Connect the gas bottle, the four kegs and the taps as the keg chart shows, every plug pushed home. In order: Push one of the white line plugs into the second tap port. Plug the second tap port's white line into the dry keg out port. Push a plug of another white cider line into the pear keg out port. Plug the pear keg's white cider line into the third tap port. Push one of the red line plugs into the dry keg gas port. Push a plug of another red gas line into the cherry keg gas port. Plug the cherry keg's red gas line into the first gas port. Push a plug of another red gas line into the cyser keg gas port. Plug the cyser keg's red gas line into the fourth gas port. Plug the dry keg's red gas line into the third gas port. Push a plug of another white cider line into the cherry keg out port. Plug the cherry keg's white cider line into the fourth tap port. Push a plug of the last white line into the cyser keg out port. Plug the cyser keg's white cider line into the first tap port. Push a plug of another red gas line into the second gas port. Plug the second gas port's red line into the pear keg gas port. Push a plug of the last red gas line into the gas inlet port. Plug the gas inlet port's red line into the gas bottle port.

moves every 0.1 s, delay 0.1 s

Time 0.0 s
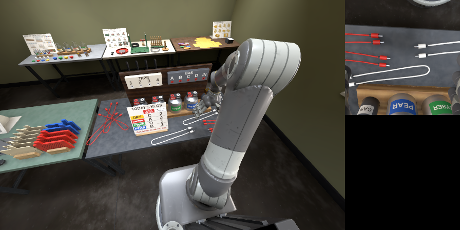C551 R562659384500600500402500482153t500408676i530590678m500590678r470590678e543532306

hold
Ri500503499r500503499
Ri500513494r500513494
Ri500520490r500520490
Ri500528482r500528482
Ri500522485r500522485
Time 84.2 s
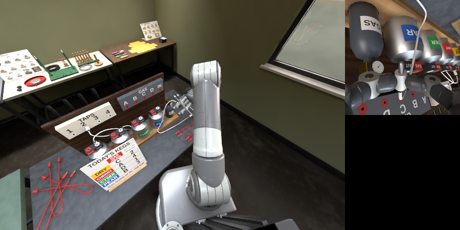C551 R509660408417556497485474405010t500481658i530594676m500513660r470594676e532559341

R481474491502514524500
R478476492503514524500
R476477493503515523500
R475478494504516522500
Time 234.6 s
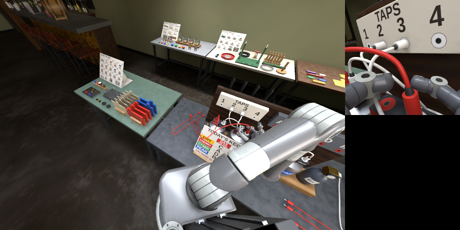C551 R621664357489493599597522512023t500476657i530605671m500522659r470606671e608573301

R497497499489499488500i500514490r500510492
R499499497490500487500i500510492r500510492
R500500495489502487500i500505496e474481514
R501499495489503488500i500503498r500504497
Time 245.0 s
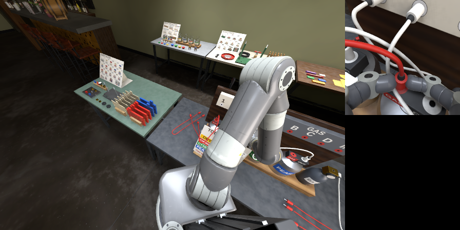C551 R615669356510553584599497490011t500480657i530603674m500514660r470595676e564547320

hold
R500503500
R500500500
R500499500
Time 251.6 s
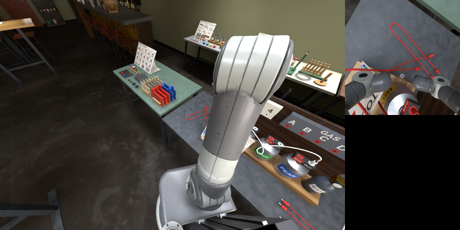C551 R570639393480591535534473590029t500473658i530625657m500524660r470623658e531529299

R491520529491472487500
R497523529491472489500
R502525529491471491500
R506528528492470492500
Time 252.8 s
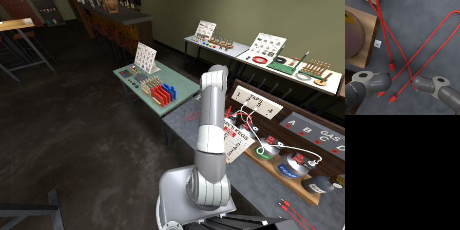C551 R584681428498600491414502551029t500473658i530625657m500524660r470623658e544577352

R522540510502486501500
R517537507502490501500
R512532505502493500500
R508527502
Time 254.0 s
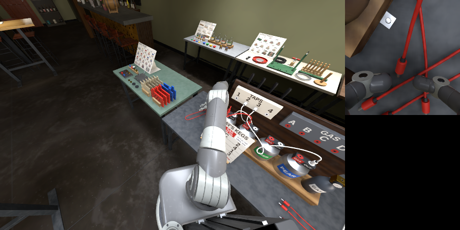C551 R597713433498600492404500527029t500473658i530625657m500524660r470623658e557604358

R499512498498502500500
R499515498498502500500
R500514498498501501500
R499514498499501501500
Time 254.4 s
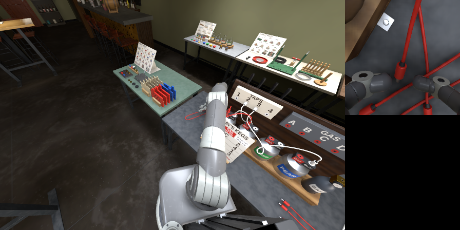C551 R597717432497599490404500529029t500473658i530625657m500524660r470623658e558608358

R499513498499501500500
R499512498
R499511497
R500508498
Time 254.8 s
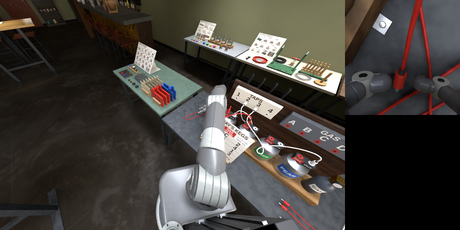C551 R596723431497599488405500530029t500473658i530625657m500524660r470623658e559613358

R500504499
R500501500
hold
Rt500504500m500496500
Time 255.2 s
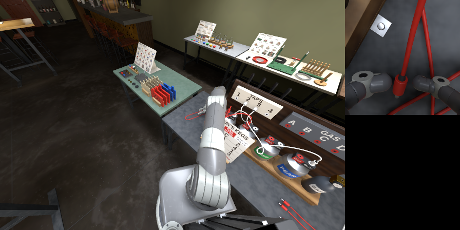C551 R596725431497599488405500530029t500473658i530625657m500524660r470623658e559614358

Rt500505500m500495500
hold
Rt500504500m500495500
Rt500503500m500495500
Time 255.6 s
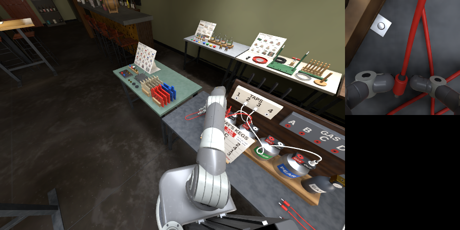C551 R596725431497599488405500530020t500477658i530625657m500520660r470623658e559614358

Rt500503500m500495500
Rt500500499m500499500
Rt500504497i500497503m500493496r500499500
Rt500509495i500494506m500484491r500496503
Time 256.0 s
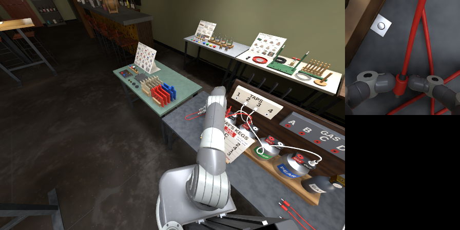C551 R596725431497599488405500530015t500479658i530625657m500517660r470623659e559614358

Rt500513492i500493506m500478486r500493506
Rt500514493i500492506m500478488r500493506
Rt500514493i500492506m500479488r500492506
Ri500492506r500492506
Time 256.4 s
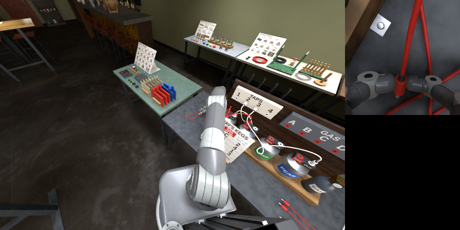C551 R596725431496599489405500530011t500480657i530617664m500514658r470617664e559614358

Rt500514493i500492505m500479488
Rt500515493i500492505r500492505
Ri500492505m500478487
Ri500492505r500493505
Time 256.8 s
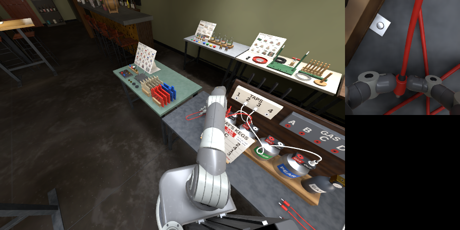C551 R596725431496599489405499530011t500481657i530606671m500514659r470614666e559614358

Ri500492504r500492505
hold
R501501499
R501499499t500515492i500494503r500492505
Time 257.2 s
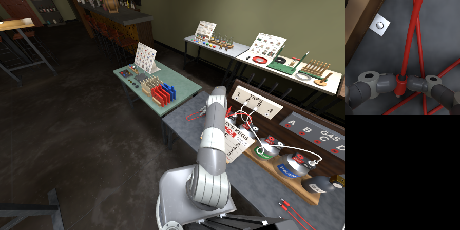C551 R596724431495599489405499530011t500481657i530601673m500514659r470611668e559614358

R501493499
R501485499i500495502r500492505
R500479500r500493504
R499476500
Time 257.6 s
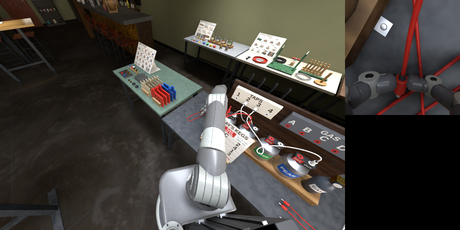C551 R596720430496599489405500530011t500481657i530595676m500515659r470604672e559611358

R499478500
R500482500r500497501
R500490500
hold
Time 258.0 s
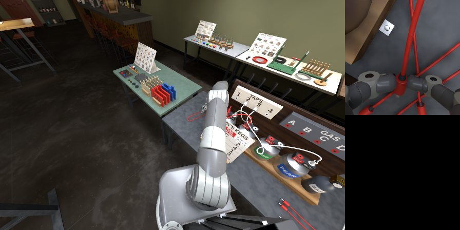C551 R596711431497599489405500530011t500481657i530594676m500515659r470598675e557603358

Rr500496501
hold
R500499500
R500492500
R499484500e494489499
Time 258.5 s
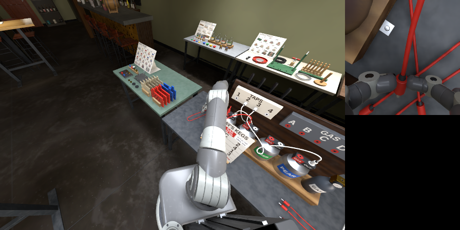C551 R596711431497599488405500530011t500481657i530594676m500515659r470594676e557603358

R496475499
R494469499
R493464499
R491462497499501501500
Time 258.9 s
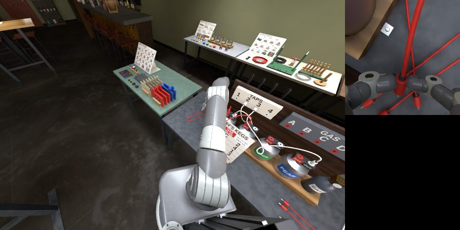C551 R595701430497599489405500530011t500481657i530594676m500515659r470594676e555596357

R488458496497504503500
R487455495495508505500
R487452493493511507500
R486450491491512508500
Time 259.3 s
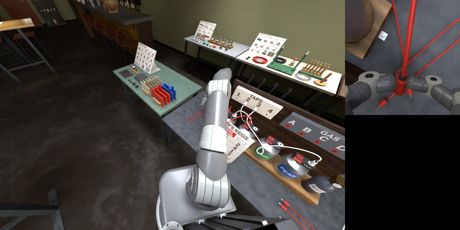C551 R590683429492599486407498536011t500481657i530594676m500515659r470594676e553586354

R487449487490514509500
R488450484490517509500
R490451480489519508500
R493453477488520508500
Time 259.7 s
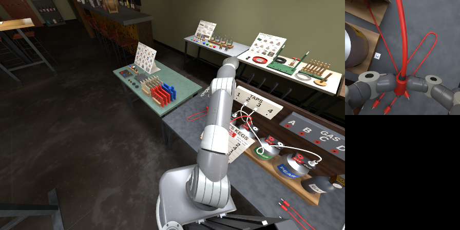C551 R583658422475594477419492559011t500481657i530594676m500515659r470594676e556580351

R496458475488523507500e507487491
R499462473488524506500e503483489
R501466472489525504500e502477486
R504469472490525503500e501474483
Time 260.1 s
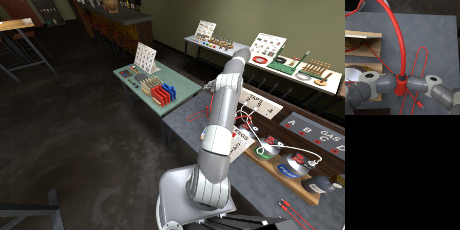C551 R581639411458587475445498583011t500481657i530594676m500515659r470594676e557571345

R506472470490525503500e498474482
R507475470490525502500
R508478470492526501500
R510480469493526500500
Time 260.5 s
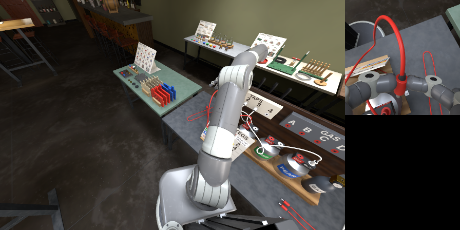C551 R583628401448583481476507597011t500481657i530594676m500515659r470594676e555561339

R512482469494526499500
R514485469495526499500
R514487469496525499500e486480482
R516489469498525499500e484482483
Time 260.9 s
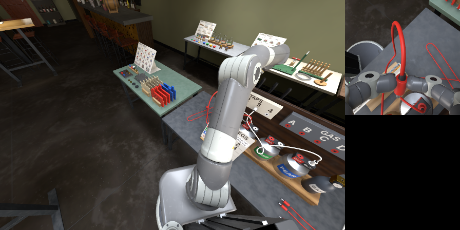C551 R588620387444583496516515598011t500481657i530594676m500515659r470594676e550549329

R517491469500526499500
R519494468500526499500
R520496468501526499500
R521499470503526498500
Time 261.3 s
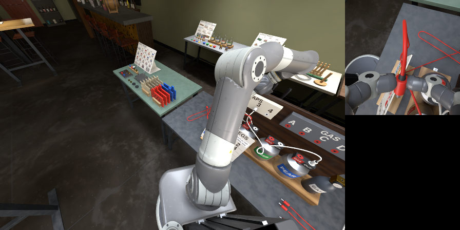C551 R596617374448583518553516583011t500481657i530594676m500515659r470594676e543541321

R522501470505525498500e487490487
R524503470506525499500e490493490
R526506471507525499500e493495492
R527508472508524499500e496497495
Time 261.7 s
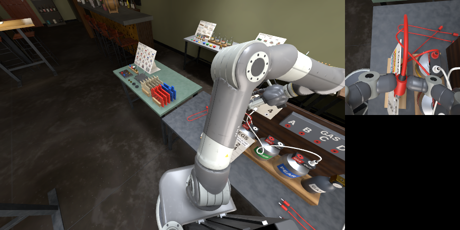C551 R606617361461582542582510557011t500481657i530594676m500515659r470594676e538537315

R528509473509524499500e500500499
R530512474510524499500e504502503
R533515475512524498500e510504506
R535517477513524498500e515506509
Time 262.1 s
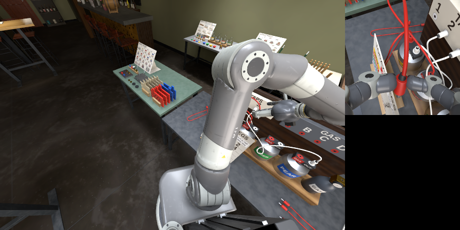C551 R621622348485573567598502519011t500481657i530594676m500515659r470594676e540537314

R537520479513523498500e522510511
R540523482513522497500e529514512
R542526485514522496500e534518515
R543529487514521494500e539523517
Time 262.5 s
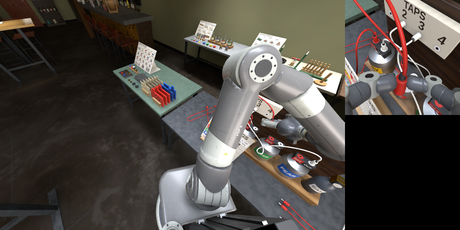C551 R636629340509560579599499489011t500481657i530594676m500515659r470594676e549540318

R542533491514520493500e542530519
R540536496513518492500e542536521
R535537501511515491500e537540521
R528536505509512490500e531541520
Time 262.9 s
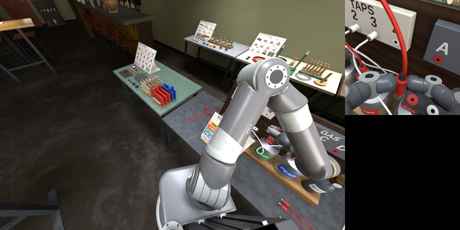C551 R655643336538540583592496461011t500481657i530595676m500515659r470594676e568553325

R518530507506508493500
R509522507502504496500
R503512505
hold
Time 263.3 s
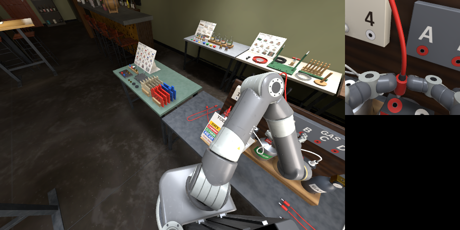C551 R664655338551529581586490449011t500481657i530594676m500515659r470594676e578566331

hold
hold
hold
R500500500501500500500
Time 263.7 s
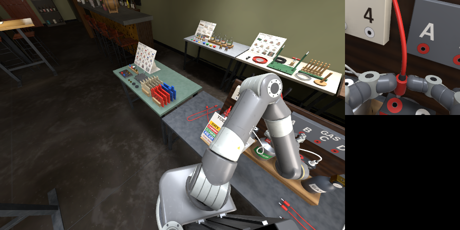C551 R664656338552529581585490449011t500481657i530594676m500515659r470594676e578567332

hold
hold
hold
hold
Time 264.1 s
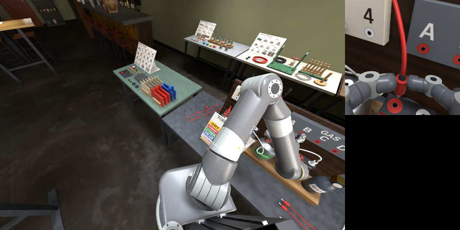C551 R664656338552528581585490449011t500481657i530594676m500515659r470594676e578567332

hold
hold
hold
hold
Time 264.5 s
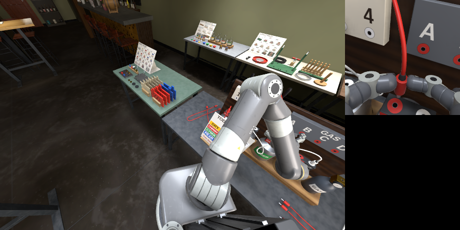C551 R664656338552528581585490449011t500481657i530594676m500515659r470594676e578567332

hold
hold
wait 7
R499506501
R499512501501500500500
